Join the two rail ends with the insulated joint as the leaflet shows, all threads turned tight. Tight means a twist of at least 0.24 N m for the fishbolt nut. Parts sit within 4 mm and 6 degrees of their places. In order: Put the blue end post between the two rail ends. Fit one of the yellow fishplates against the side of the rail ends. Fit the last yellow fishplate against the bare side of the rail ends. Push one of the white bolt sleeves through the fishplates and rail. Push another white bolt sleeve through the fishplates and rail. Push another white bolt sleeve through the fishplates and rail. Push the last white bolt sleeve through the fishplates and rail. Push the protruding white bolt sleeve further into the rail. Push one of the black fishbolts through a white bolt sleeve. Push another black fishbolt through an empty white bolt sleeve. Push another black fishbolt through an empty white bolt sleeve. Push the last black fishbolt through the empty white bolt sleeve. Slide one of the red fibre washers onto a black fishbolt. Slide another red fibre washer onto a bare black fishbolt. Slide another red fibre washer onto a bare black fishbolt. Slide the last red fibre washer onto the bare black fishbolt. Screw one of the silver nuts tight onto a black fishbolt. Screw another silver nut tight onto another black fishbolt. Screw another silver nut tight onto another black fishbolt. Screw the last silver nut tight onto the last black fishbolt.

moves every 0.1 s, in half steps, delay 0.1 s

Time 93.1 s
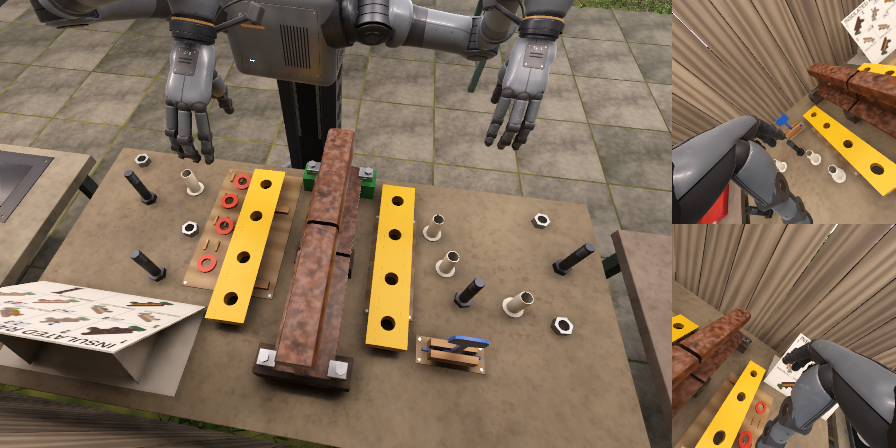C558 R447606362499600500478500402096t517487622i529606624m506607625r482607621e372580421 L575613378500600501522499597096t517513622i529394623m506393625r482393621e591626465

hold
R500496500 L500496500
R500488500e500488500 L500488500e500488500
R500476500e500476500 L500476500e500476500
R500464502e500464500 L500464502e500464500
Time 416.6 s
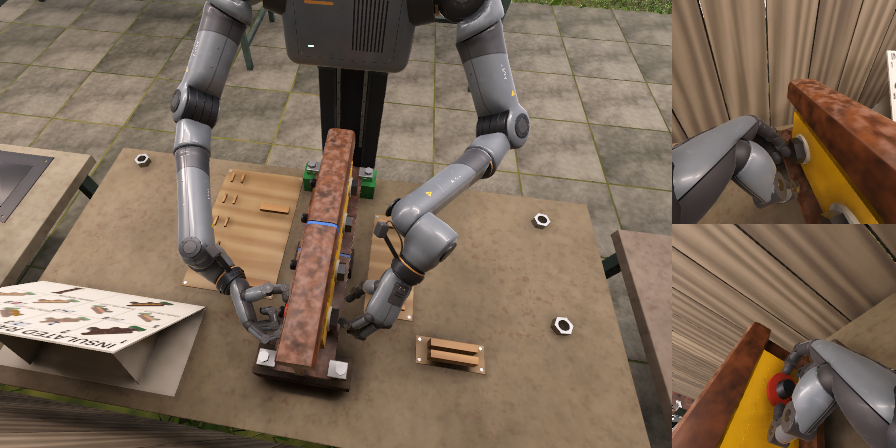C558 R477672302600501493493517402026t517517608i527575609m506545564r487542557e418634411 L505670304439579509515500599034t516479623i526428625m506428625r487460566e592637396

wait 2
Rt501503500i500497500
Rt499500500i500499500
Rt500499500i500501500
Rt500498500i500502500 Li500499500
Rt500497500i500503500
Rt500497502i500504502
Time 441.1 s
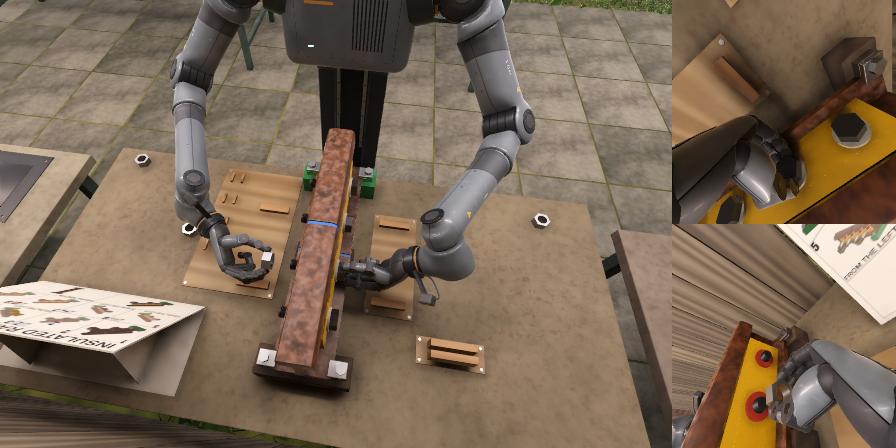C558 R460671331599502485485538409030t517523623i526569624m506569624r486543557e405641448 L504670324401500516500400499030t516478623i526431625m506432624r486458557e595635397

R541500492e504502483
R536502495e500498485
R528498497e501500490
R521498497e504502493
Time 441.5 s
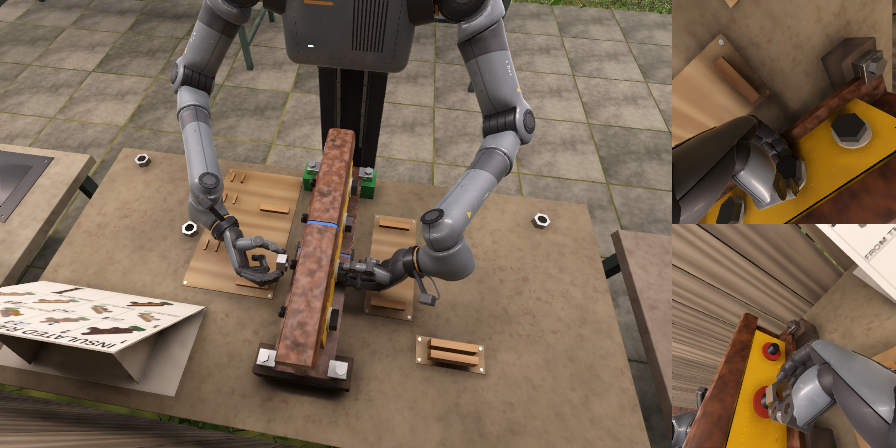C558 R469671329599501486487537408030t517523623i526569624m506569624r486543557e406641445 L504670324401500516500400499030t516478623i526431625m506432624r486458557e595635397

R517500498e504502493
R513500497e501500494
R511500499e501500496
Re500500498 Lt505469490
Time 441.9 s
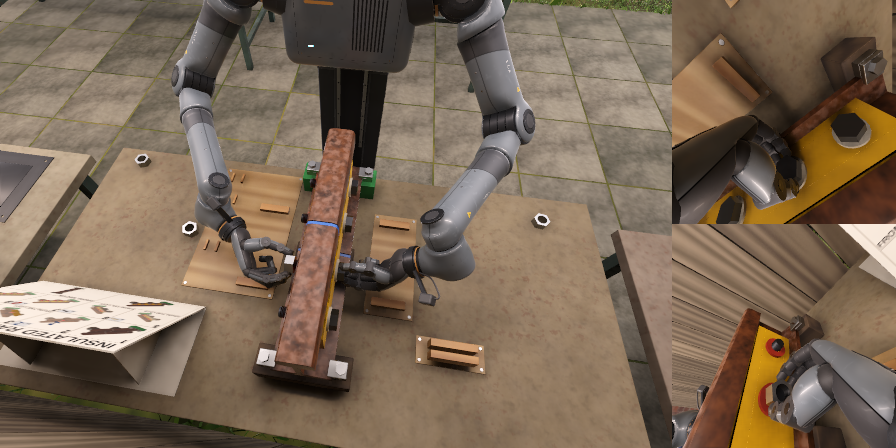C558 R472671329599501486486537408030t517523623i526569624m506569624r486543557e406641444 L504670324401500516500400499030t516478623i526431625m506432624r486458557e595635397

R506500501
hold
hold
R506500500528498495500 L496498501481500503500
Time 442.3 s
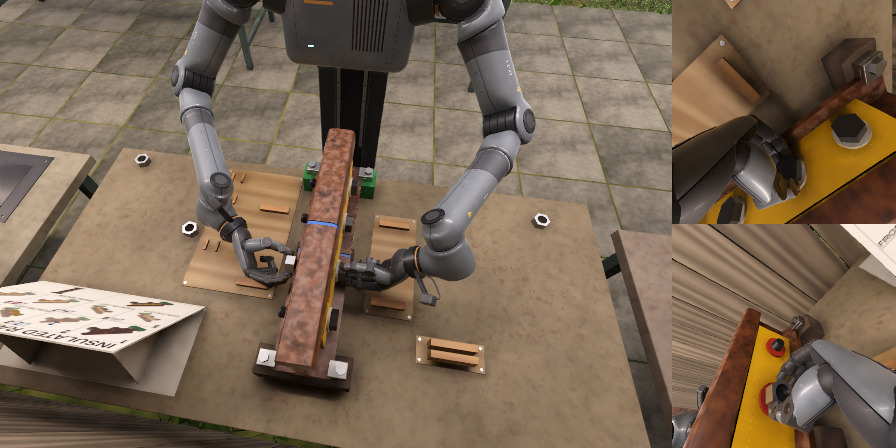C558 R472671329599501485486537408030t518523623i526569624m506569624r486543557e406641444 L504670324401500516500400499030t517478623i526431625m506432624r486458557e595635397

R508500500558500492500e451450465 L496498501462500505500
R506500501575500490500e453446457 L495498503453500507500
R506500501582500486500 L495498503448500509500e515514539
R504500499588502485500 L493500502444500510500
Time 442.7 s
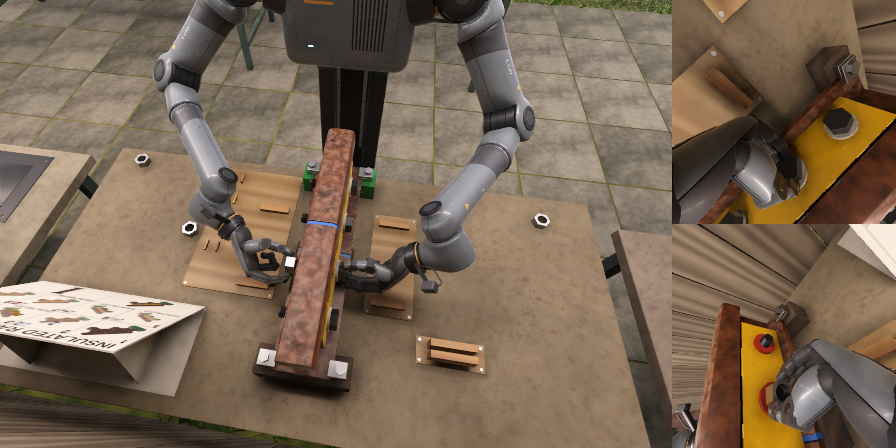C558 R472671329599501486489566426030t517523623i526569624m506569624r486543557e399633438 L504670324401501515502402521030t518478623i526431625m506432624r486458557e597637402

R504500499592502486500 L493498502440500509500
R504498501595500485500 L493498502438500509500
R504498501595500485500 L493498502438500509500
R504498499595498485500 L493498502437500511500
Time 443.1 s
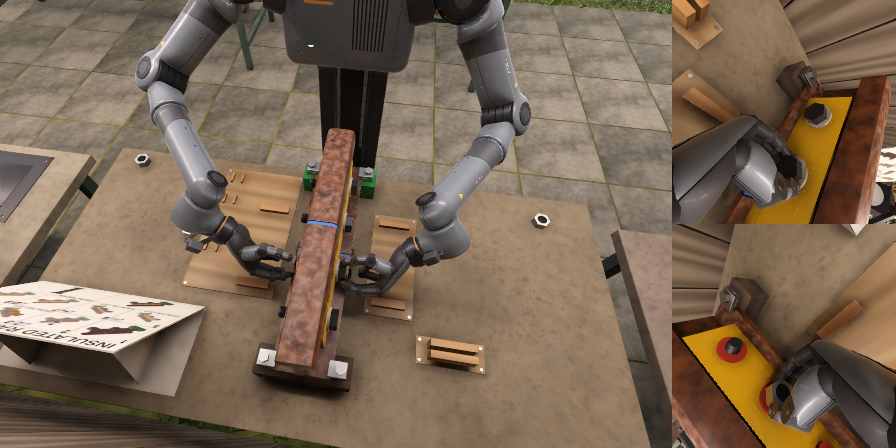C558 R472671329599500484497598482030t517523623i526569624m506569624r486543557e397626426 L504670324401501515509420559030t518478623i526431625m506432624r486458557e599641411

R504498499595498485500 L495498503439500511500
R506498501591500484500 L495500505442500510500
R506498501584500486500 L495498503444500508500
R506498500578498487500 L495498503449502508500
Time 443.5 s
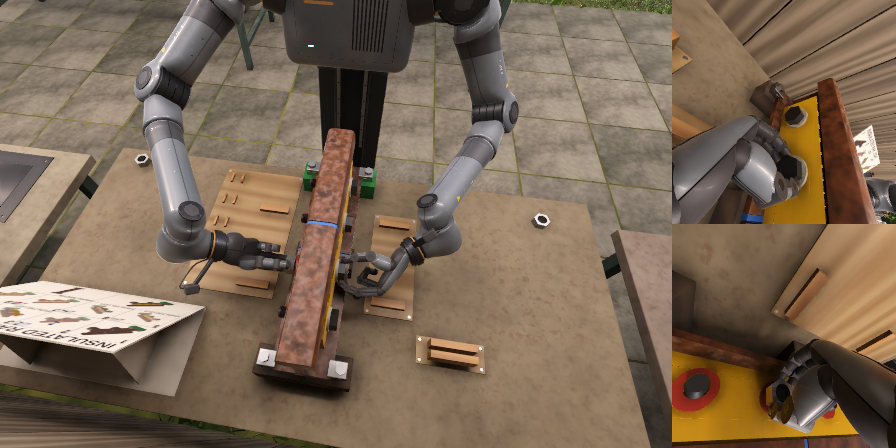C558 R472671329599500484509583555030t517522623i526569624m506569624r486543557e407622408 L504670324401500515513458590030t518478623i526431625m506432624r486458557e594647420

R504498499567498488500 L495500505457502508500
R506496500541500492500 L495500505474500506500
Rt503532489 L495500505489500501500
hold
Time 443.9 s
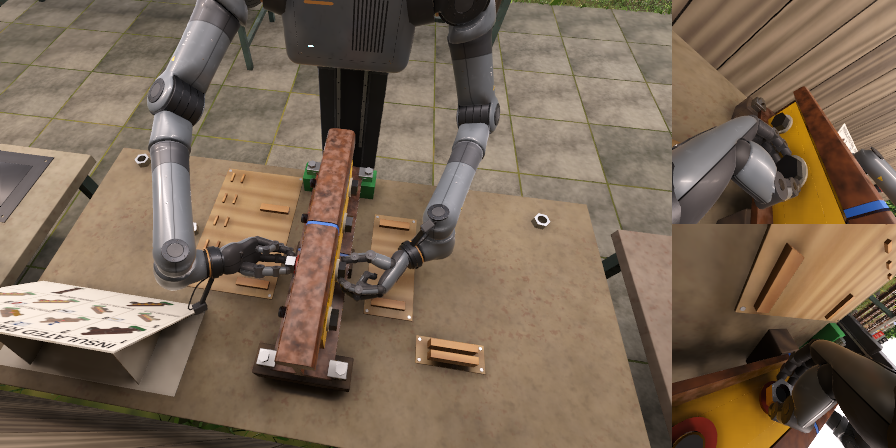C558 R472671329599501484513555582030t517522623i526569624m506569624r486543557e415621400 L504670324401500514514482597030t518478623i526431625m506432624r486458557e588650423

R504498499
Rt502525493i499488497m500488496 Lt501476494i499512497m500511497
R504498499498500500500t501509498i500496499m500496499 L495500505502502500500t500492498i500504499m500504499
R504498499496500499500t500499500i500501500m500501500 L495500505504502499500t500501500i500499500m500499500
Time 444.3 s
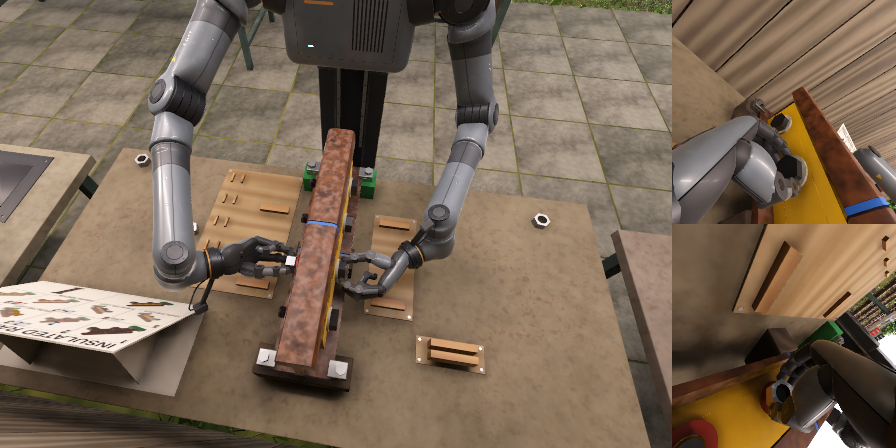C558 R472671329599501485513555582030t517522623i526569624m506569624r486543557e415621399 L504670324401500514514483598030t518478623i526430625m506432624r486458557e588650423

R504498499494500500500t500499500i500501500m500501500 L495500503506502500500i500499500
R502498500489500501500t500499500i500502500m500502500 L495498503513502499500t501502500i500498500m500498500
R496500501466500504500t500498500i500502500m500502500e466500528 L500498500536500495500t500502500i500498500m500498500
R491500502440502509500t500495500i501505500m500505500r500499501 L504498499562500491500t500505500i501494500m500494500r500501502
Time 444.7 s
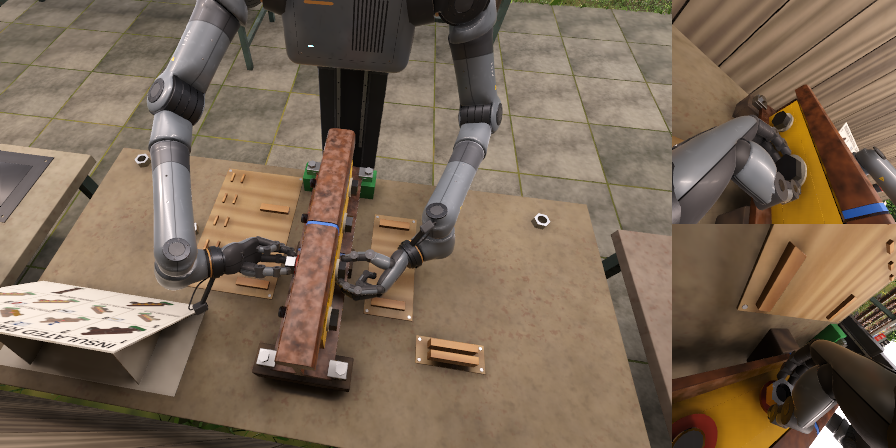C558 R473671329599500485512561578035t517520623i526572624m506571624r486543557e414621400 L503670325401500515515474595035t518480623i526428625m506430624r486458557e590649422

R489500503425502512500t500493500i501508500m500506500r500499505 L506498500578500487500t499505500i501494500m500492500r500501505
R491498504416500514500t500496500i501505500m500505500r500497507 L506500500588500485500t499503500m500493500r500501505
R494498500410500514500t500499500m500503500r500498507 L505502497597498485500m500497500r500501506
R496498499403500515500r500499505 L503502497603498485500r500501505
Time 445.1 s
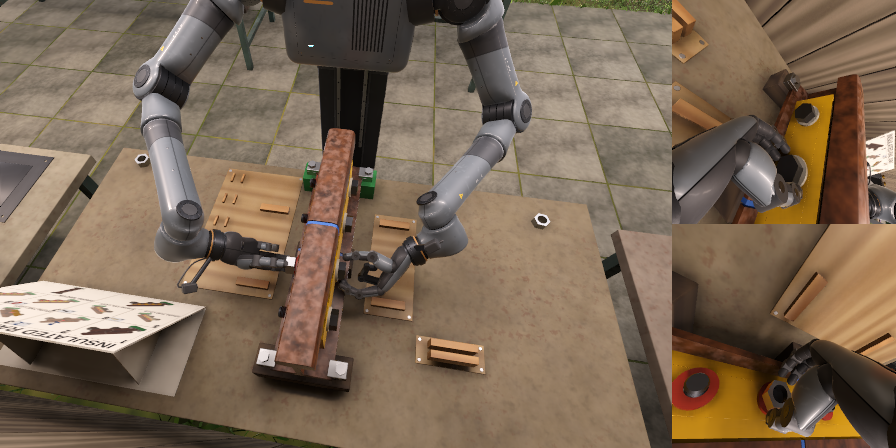C558 R471671329599500485504597523047t517514623i526578624m506577624r487540563e400623417 L505670324401500515509419557046t517485623i526422625m506423624r487459562e601639409

R498500500401502516500t500501500r500500503 L500504500605500484500r500501504
R498500500401502516500r500500502e481522576 L495502503605500484500m500498501r500500503
R500500500403502515500 L493500502603500485500m500498501
R502498500408500514500 L491498504599500486500m500498501r500500501
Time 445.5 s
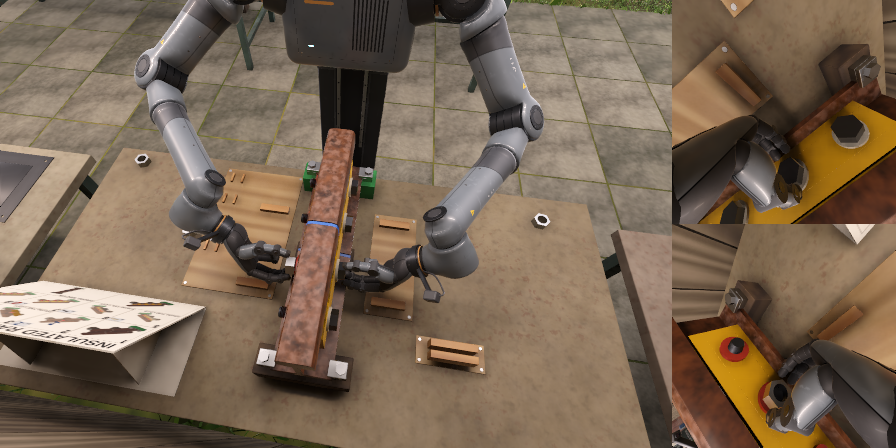C558 R471671329599500485494592461046t517515623i526578624m506578624r487540566e396626429 L505671324401501515498400494046t517485623i526422625m506423624r487460566e598633397

R504500499417502512500 L489498503590502488500
R504502499425502510500 L489498503579502491500
R502502500453502507500 L491498502551500494500
Lm500501500
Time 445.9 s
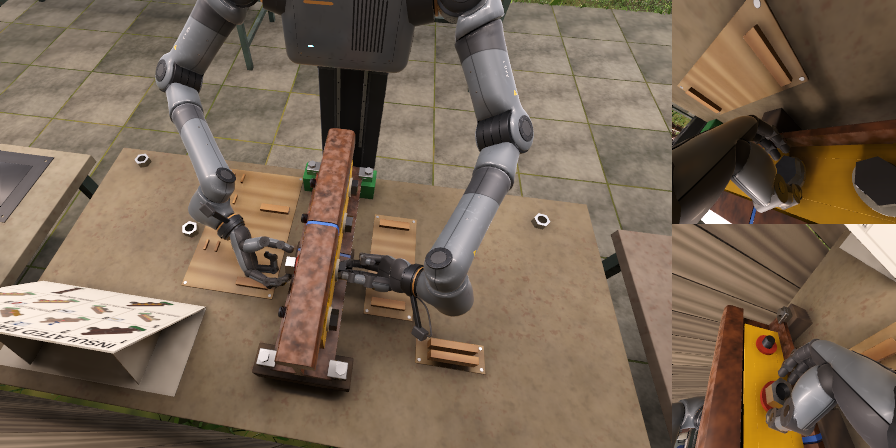C558 R472671329599500485487552416046t517515623i526578624m506578624r487540566e402637442 L503671325401500515490424435047t517485623i526422625m506421625r487460567e584628382

L500500502
R502500500500500500500
hold
Rt500502500i500498500m500498500 Lt500498500i500502500m500503500
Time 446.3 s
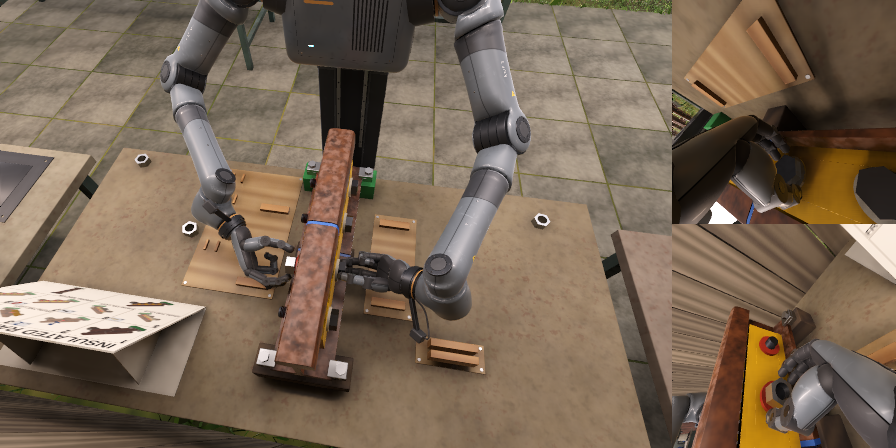C558 R472670329599500485487551415046t517515623i526578624m506578624r487540566e402637442 L504671325401500515490425435047t517485623i526422625m506422625r487460567e584628382

R500500500502500499500t500505500i500495500m500496500 L500500500498500501500t500495500i500505500m500506500
R500500500504500499500m500496500 L500500502496500501500
R502500500506500500500t500505500i500495500m500496500 L500500502494500500500t500496500i500505500m500506500
R502498499506500500500t500504500i500496500m500496500 L500500502494500500500t500496500i500505500m500506500
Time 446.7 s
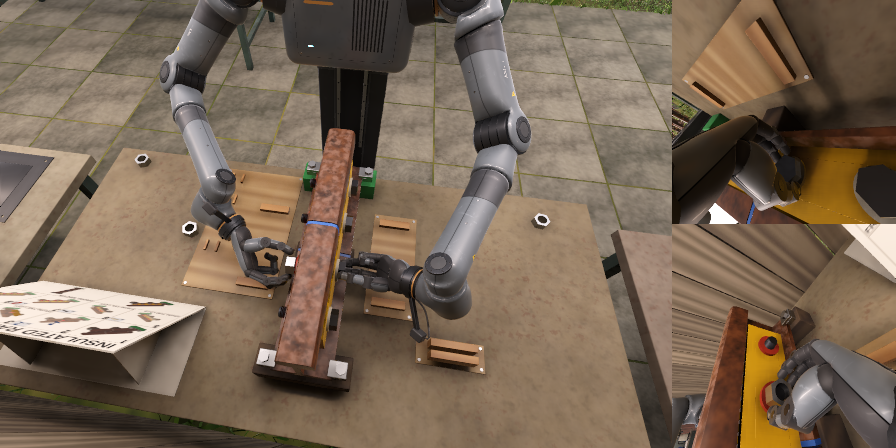C558 R472671329599500485487553416038t517519623i526574624m506574624r487540566e402637442 L503671325401500515490424436038t517481623i526426625m506428625r487460567e585628382

R500500498506500500500t500504500i500496500m500496500 L500498502494500500500t499501500i500505500m500506500
R500500498506500500500t500504500i500496500m500501500 L500498502494500500500i500505500m500506500
R500498500504500499500t500499500i500501500m500500501 L498498500494500500500t500495499i500502499m500503498
R502498500504500499500t501511498i500496499m500495499r500500499 L498500500493500502500t501481496i499507498m500507496r500500498
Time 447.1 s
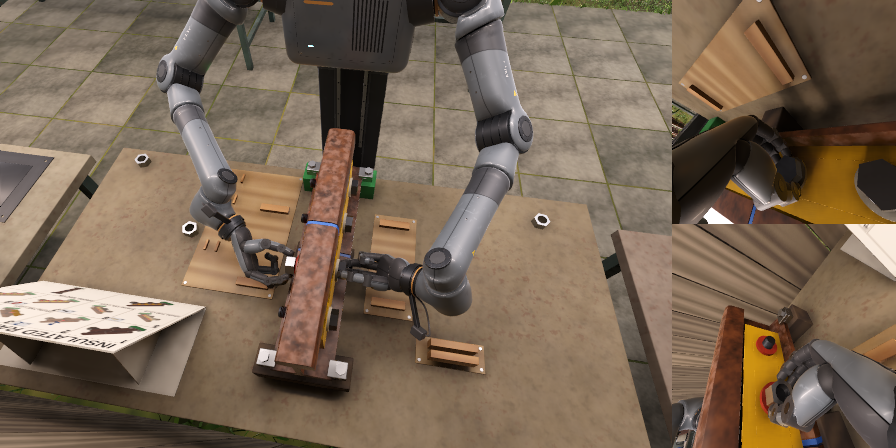C558 R472671328599500484487557419034t516521624i526570625m506573625r487540566e401636440 L503671325401500515490421440035t517482623i526430625m506432626r487460567e586628383

R502498500506500500500t502523494i499490497m500488496r500500497 Lt503469492i499512496m500513494r500500497
R500500500509500498500t504532490i499484496m500483494 L500500500491500502500t503467490i499515496m500516494
R500502500530500495500m500484494r500500497 L500500498468500504500i499516496m500517493r500500497
R500502500556498492500t504531489i499484496m500483494r500500497 L500500498442500508500m500518493r500500497
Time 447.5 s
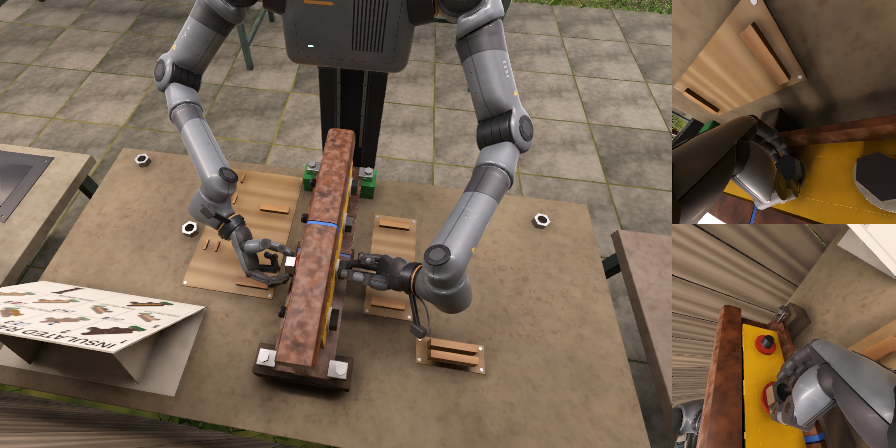C558 R472670329599499484488562423030t516523623i526569624m506571624r487540564e400635440 L503670325401500516491416446031t517479623i526430624m506431625r487460564e587629384

R500502500575498488500r500500497e479458451 L500500498423500511500
R500502500584500486500r500500497 L500500498412500515500r500500497
R500502500590500486500 L500498498403500517500
R502504500595500485500r500501497 L500498498401498516500
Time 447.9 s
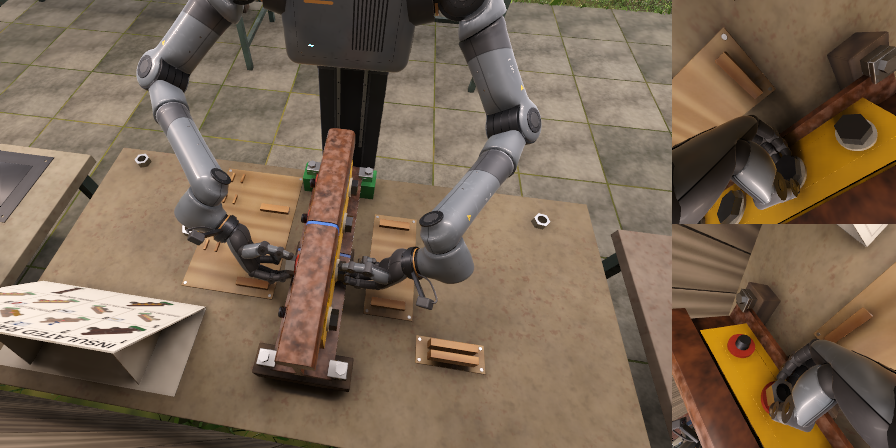C558 R472671329599499484495595468030t516523623i526569624m506571624r487540560e396627431 L503670325401501516500400501031t517479623i526431625m506431625r487460561e596632394

R500502500597500485500 L498498500400498518500r500499497
R500502500597498485500 L498498500400500518500
R500502500591498484500r500501498 L500498502405500517500
R500500500584500486500 L500498502411500517500
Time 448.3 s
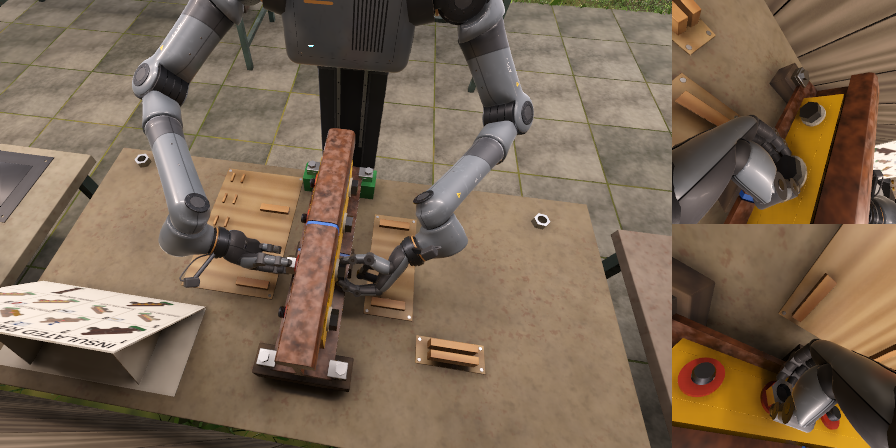C558 R473671329599500484506593537030t515523623i525569624m506571624r487541558e401623415 L503670324401502516509427568031t517479623i526431625m506431625r487459558e600640410

R500500502578500487500 L500500502417500516500m500518492r500499499
R500500502573500488500 L499500504424502516500
R500500500550500490500 L501500504448502511500
R500500500522500495500t506531489r500501500 L501500504478500507500
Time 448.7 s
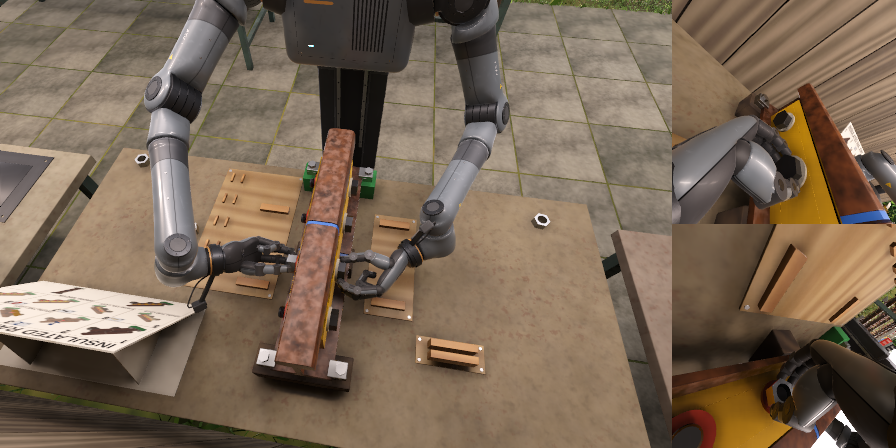C558 R473671329599501484513556582030t515523623i526569624m506571625r487542556e414621400 L503670324401501515514481597031t517478623i526430625m506431625r486458557e590649422

hold
hold
R498500500496500499500t505528491i499487496m500485494 L500500502504504501500t502473492i499515496m500517493r500499500
R498502500494500500500t502513497i499494499m500493498 L500500502508504502500t501487497i499507498m500508497
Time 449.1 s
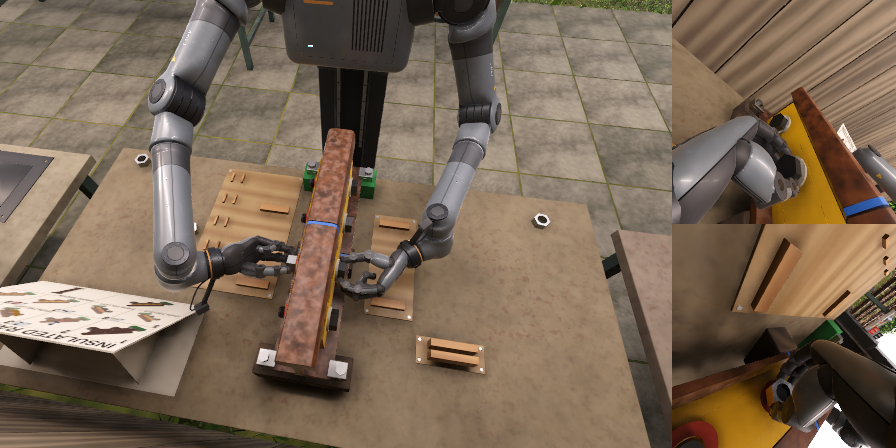C558 R473671329599501485512554583030t516523623i526569624m506571624r486543556e415620399 L503670324401501514513484598031t517478623i526430625m506431625r486458556e589650422

R498502500492502500500t499500500i500500501m500501500 L499500504508502502500t500501500i500499500m500499500r500501500
R498502500489502501500t499499500i500501500 L501500502512502501500i500499500r500501500
R496500499468500504500t499499500i500501500m500502500 L504500501534502496500t500502500i500499500m500498500
R494500500446500509500t500499500i500502500m500502500e447502544 L504500499556502492500t500502500i500498500m500498500
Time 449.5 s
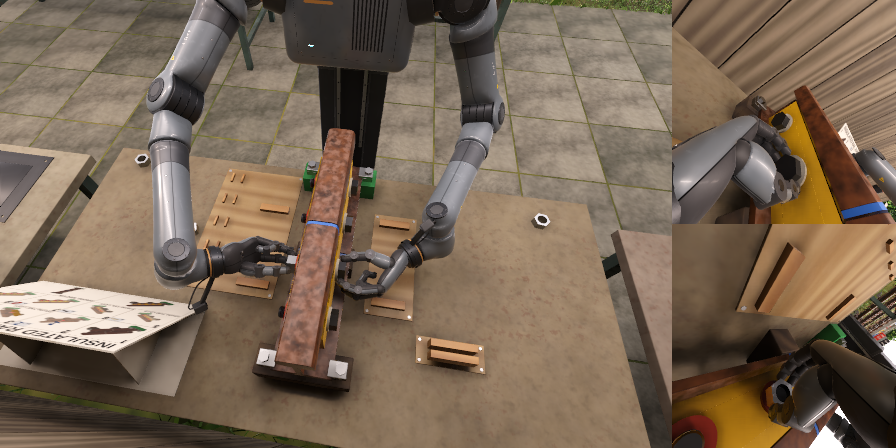C558 R473671329599501485512561579034t516521624i526571625m506572625r486543556e414621400 L504670324401500515514475596035t517480623i526428625m506429626r487458556e591649422

R491498502431500511500t500497500i500503500m500504500 L506500500571500489500t500504500i500496500m500496500
R493498502423500511500t500492500i501508500m500506500r500498504 L506500500580500487500t500506500i501494500m500492499r500501504
R496498501415500511500t501492500i501506500m500504500r500497506 L504498499586498487500t500504500r500501505
R498498500412502513500t501496500r500498508 L502500499590498486500m500496499r500501505
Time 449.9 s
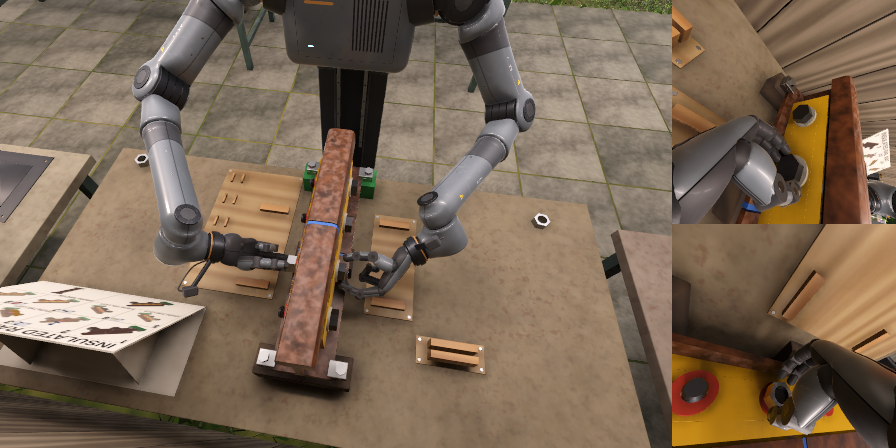C558 R471671329599500485505595530047t516515624i526577625m506578625r487541560e401622415 L505670324401500516510424564046t517485623i526423625m506422625r487459559e603638410

R500498498410502514500t501500500 L500502500594500487500m500500499r500501506
R500498498410502514500t500502500r500500504e478516571 L498504501594500487500r500501505
R500498500410500514500 L497502503594500487500r500500504
R500498500410500514500r500500502 L495500503592500486500t500499500m500499501
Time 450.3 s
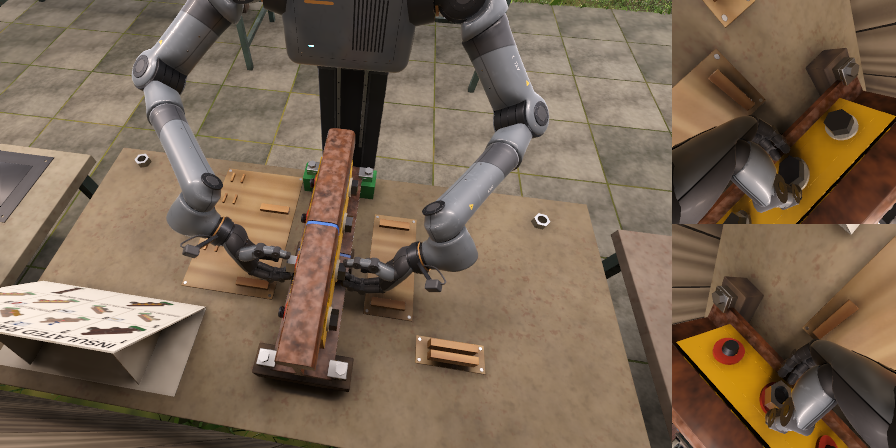C558 R471671329599500485496596472047t517515624i526578625m506578625r487540565e396625426 L505670324401500515501400509047t517485623i526422625m506422624r487460565e601632399

R502500499415502511500 L493498502588502487500
R505498497419502510500 L491498504583502488500
R505500497425502510500 L491500504577500491500
R502502499435502510500 L491500504567500490500
